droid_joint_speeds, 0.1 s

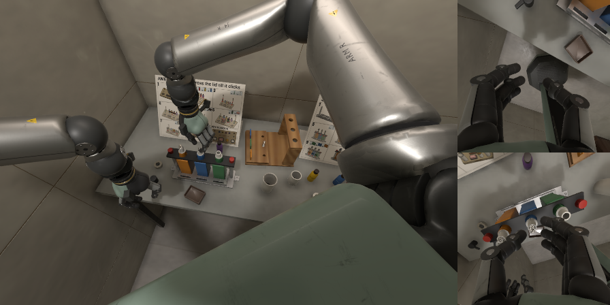R joints 107 19 -117 95 -71 17 -55, 531 -109 224, -6 -5 -100, -77 -63 7, 23, tips 0 -21 145, 23 20 147, 0 20 146, -23 20 146. L joints 105 26 -121 118 -63 1 -105, 438 119 173, 1 0 -100, -22 -98 -1, 30, tips 0 25 145, 23 -30 147, 0 -22 147, -23 -30 146. Torso joints 828. Base. Head -26 55. Camera 122 -31 743, 51 -25 -82, -43 -90 0

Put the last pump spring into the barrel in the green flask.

[0.08, 0.42, -0.11, 0.17, -0.02, -0.05, -0.28, 0.79, 0.000, 0.000, 0.000, 0.000, 0.000, 0.000, 0.000, 0.000, 0.000, 0.000, 0.000, 0.000, 0.00, 0.00, 0.00, -0.01, 0.00, 0.00, -0.01, 0.76, 0.000, 0.000, 0.000, 0.000, 0.000, 0.000, 0.000, 0.000, 0.000, 0.000, 0.000, 0.000, 0.000, 0.000, 0.000, 0.00, 0.00, 0.00]
